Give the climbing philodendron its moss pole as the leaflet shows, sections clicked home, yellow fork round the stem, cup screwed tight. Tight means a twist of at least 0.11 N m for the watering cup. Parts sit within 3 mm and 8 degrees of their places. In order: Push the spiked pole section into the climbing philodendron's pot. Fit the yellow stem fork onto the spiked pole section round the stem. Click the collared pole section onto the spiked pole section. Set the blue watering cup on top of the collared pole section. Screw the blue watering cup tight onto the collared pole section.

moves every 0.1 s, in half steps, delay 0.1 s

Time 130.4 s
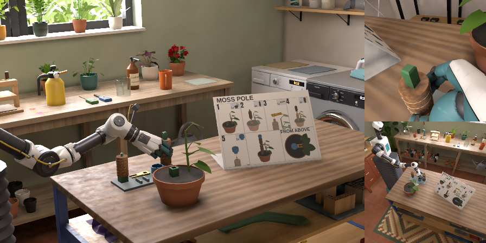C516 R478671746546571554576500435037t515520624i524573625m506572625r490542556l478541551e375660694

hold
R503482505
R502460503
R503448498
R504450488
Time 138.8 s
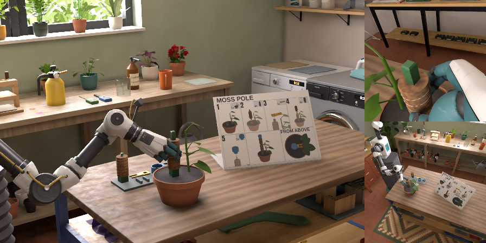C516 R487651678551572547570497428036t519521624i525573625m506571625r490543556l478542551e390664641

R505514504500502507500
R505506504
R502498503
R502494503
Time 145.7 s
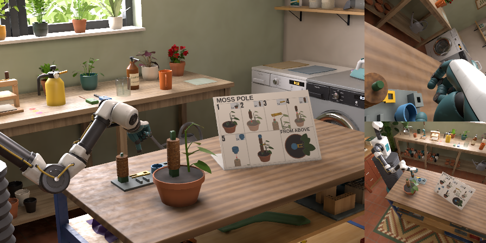C516 R457661725528594521491481598025t516519606i516574607m506543574r490540566l479539560e393662658

R494560533484450487500
R492562535482452488500
R492558535483458490500
R493550532488468494500
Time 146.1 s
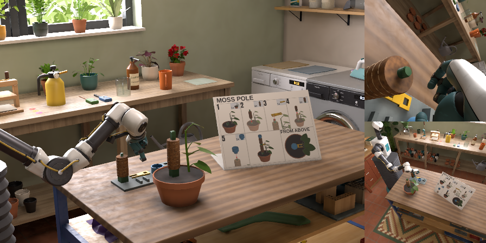C516 R456674732529594520456495590025t516519606i516574607m506543574r490540566l479539560e393659668

R496538522492480496500
R499522513496490498500
hold
hold
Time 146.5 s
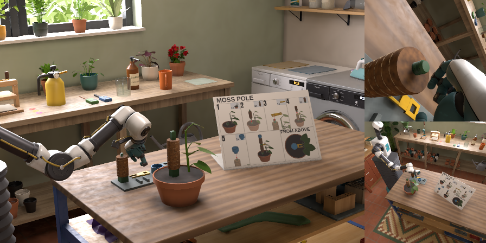C516 R454680735528594519444500583025t516519606i516574607m506543574r490540566l479539560e393657675

R510522508
R518540512
R519544513
R518538512
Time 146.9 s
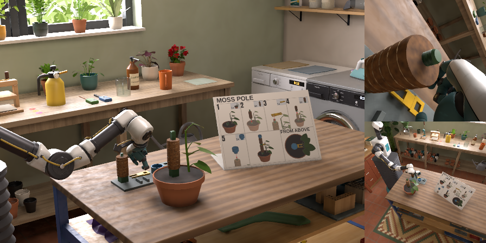C516 R457686736528594519444500583025t516519606i516574607m506543574r490540566l479539560e393655676

R514532510
R511526509
R509520509
R507516507
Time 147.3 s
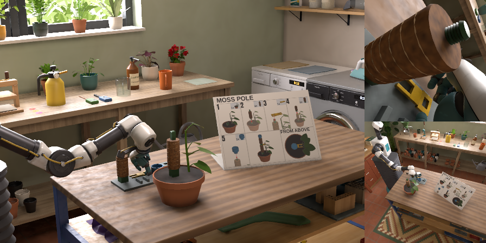C516 R458691737528594519445500583025t516519606i516574607m506543574r490540566l479539560e393654677

R506512505
hold
Rt501500500
Rt501504500i501495500
hold
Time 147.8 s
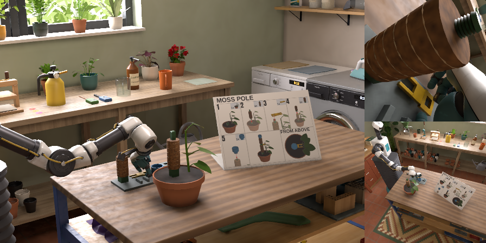C516 R459692738529594519445500583024t517519606i517574607m506543574r490540566l479539560e393654677

Rt500504500i500495500
R505504504500502500500i499500500
R505504504i500501500
Rt500503500
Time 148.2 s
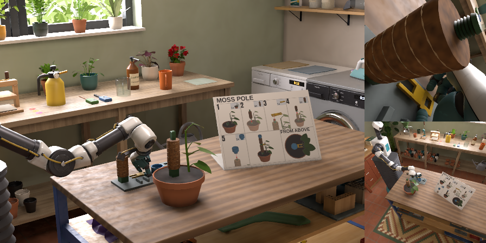C516 R459692738529594519445500584019t517523606i517571608m506543574r490540566l479539560e393654677

hold
Rt501504500
hold
hold
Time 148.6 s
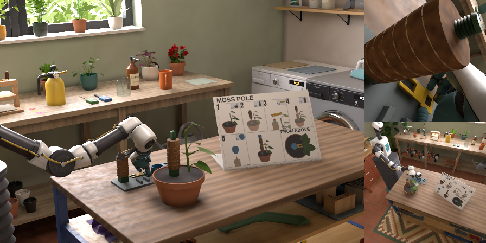C516 R459692738529594519445500584016t517527606i517572608m506543574r490540566l479539560e393654677

hold
Rt500499499i500497499r500500499l500500499
Rt500501499i501495498m500500497r500500497l500500497
Ri501496499l501500497
Rm500500497r500500497
Rt500502500i500497500m500500497r500500497l501501497
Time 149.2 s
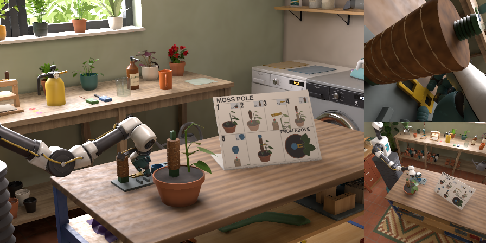C516 R459692738529594519445500584014t517527606i517569607m506543571r490540564l479539557e393654677

Rm500500497
Rm500500497r500500497
Rt500503499i500496499m500500497r500500497l500500498
R505502504m500500497l500500498
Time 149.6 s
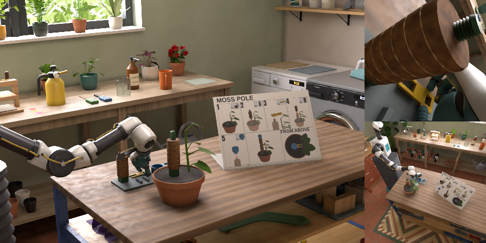C516 R459691738529594519445500584014t517528606i517569607m506543568r490540560l479540555e393654677

R500488500i501495499m500500497r500501498
R494470499m500501498r500501498l500501498
R491458509501502502500t501504499m500501498
R492452520500506503500t501505498i501495498r500501498
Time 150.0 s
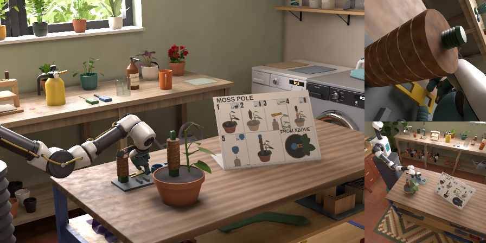C516 R457687737529594519446500584014t517527606i517568608m506544564r490541558l479541552e393655676

R505438531499514506500m500501499l500501499
R519428528500524507500m500501499r499501499
R543436495503532505500
R557458455507538503500
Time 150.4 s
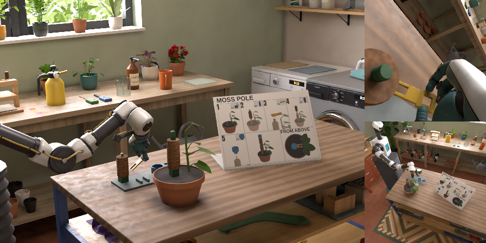C516 R459673741527595516457498590014t518527606i518568608m506545563r490542556l478542551e395650679

R557478424507538500500t500506498r500501500
R543492411507534495500
R522504406504532495500
R501516407502532496500
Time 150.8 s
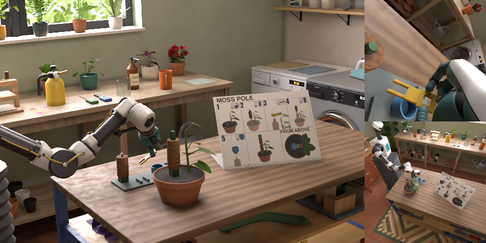C516 R469668723533594512483493598014t518528606i518568608m506545563r490543556l478542551e397656662

R473528416500530500500
R453538426497530502500t500507498i500494498
R443546435495528503500t501508497i501493497
R438550439494528502500
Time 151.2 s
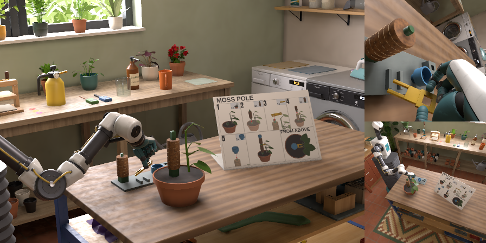C516 R463672706534594505503494600014t518528606i517568608m506545563r490543556l478542551e391664645

R437552441494526502500i501492497
R438552443494522502500t500508497
R448548451496516501500
R458546461494512499500
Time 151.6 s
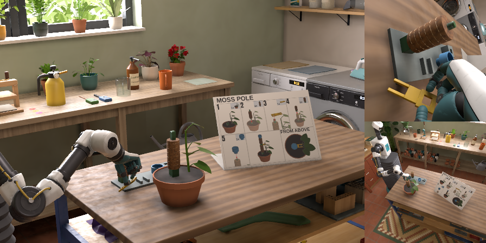C516 R448684691533594494523498597014t518528606i517568608m506545563r490543556l478542551e376669619

R476542480
R494538495
R504532502
R503524505
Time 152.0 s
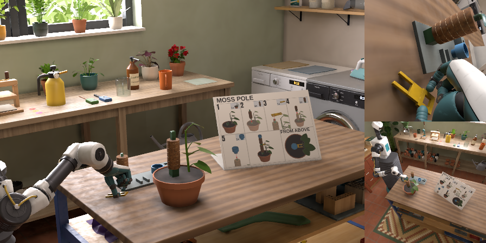C516 R443692686533594492526499597014t518528606i517568608m506545563r490543556l478542551e371670615

R503514505
hold
R504510502498502501500
hold
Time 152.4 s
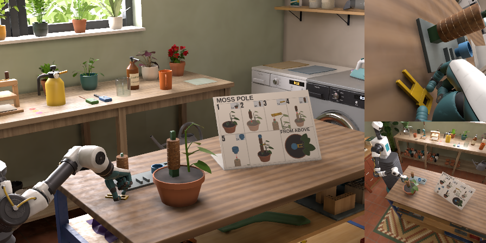C516 R443693686533594492526499596014t518527606i517568607m506545563r490543556l478542551e371671616

R502504506500500500500
hold
R502504506
hold
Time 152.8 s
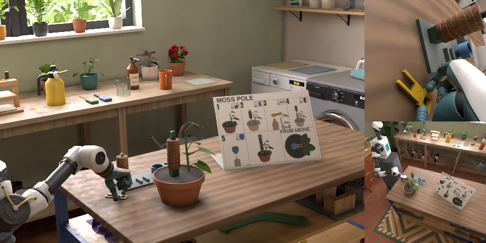C516 R443693687533594492526499596014t518527606i517568607m506545563r490543556l478542551e371671616

R502504506
R502504506
hold
hold
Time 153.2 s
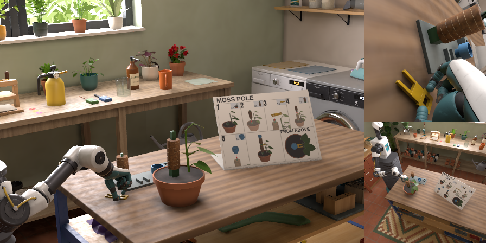C516 R442693687533594492526499596014t518527606i517568608m506545563r490543556l478542551e370671616

Ri501493498
Rt500504499i501497499
Rt500499500i500501500
R503504505t500497500i500502500
Rt499495501i499505500
R503502505500500500500t499492500i499506500m500499503r500499502l500499502
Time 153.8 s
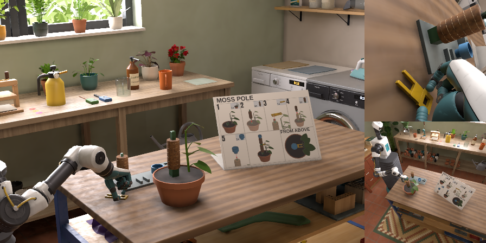C516 R442693687533594492526499597018t518525607i517570608m506545563r490543556l478542551e370671616

Rm500498507r500497504l500499503
Rm500498507r500498506l501498506
Ri500501500m500499507r500499504l500499504
R498492504497502500500m500500505l500500503
